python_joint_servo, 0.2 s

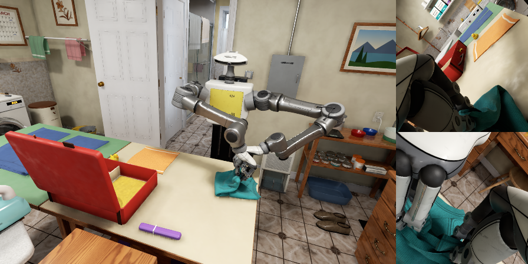R joints 99 14 -89 77 110 -54 -27, 598 190 921, 9 -23 -97, -22 94 -25, 2, tips 16 37 135, 26 55 136, 5 54 137, -11 46 60. L joints 61 82 -90 122 -19 10 72, 508 165 920, 28 -32 -91, -14 92 -37, 2, tips 16 -35 135, 24 -52 135, 6 -55 136, -11 -52 132. Torso joints 681. Base. Camera 1439 225 1497, -88 -27 -40, -31 95 4
right.servo_j([1.724, 0.241, -1.548, 1.345, 1.914, -0.945, -0.471])
right.gripper.move(0.002)
right.move_thumb(0.016, 0.037, 0.135)
right.move_index(0.026, 0.055, 0.136)
right.move_middle(0.005, 0.054, 0.137)
right.move_ring(-0.011, 0.046, 0.060)
left.servo_j([1.057, 1.427, -1.573, 2.135, -0.329, 0.177, 1.264])
left.gripper.move(0.002)
left.move_thumb(0.016, -0.035, 0.135)
left.move_index(0.024, -0.052, 0.135)
left.move_middle(0.006, -0.055, 0.136)
left.move_ring(-0.011, -0.052, 0.132)
torso.move(0.681)
base.move(0.000, 0.000, 0.000)

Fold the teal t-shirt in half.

right.servo_j([1.716, 0.179, -1.565, 1.290, 1.892, -0.951, -0.462])
right.gripper.move(0.000)
right.move_thumb(0.018, 0.057, 0.128)
right.move_index(0.023, 0.045, 0.133)
right.move_middle(0.006, 0.044, 0.131)
left.servo_j([0.877, 1.426, -1.431, 2.104, -0.286, 0.232, 1.149])
left.gripper.move(0.000)
left.move_thumb(0.019, -0.057, 0.128)
left.move_index(0.022, -0.042, 0.131)
left.move_middle(0.006, -0.049, 0.133)
